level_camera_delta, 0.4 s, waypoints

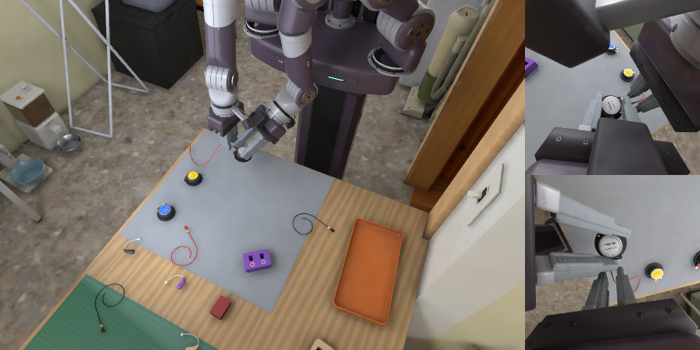R -98 743 680, 0 100 0, -57 0 -82, 18. L -59 734 644, -69 62 -36, -46 0 89, 35. Base. Camera 845, -1 80 60, 100 1 0

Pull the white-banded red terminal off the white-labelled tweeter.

R503506498500500500500 L500500500500500500490 B500500500
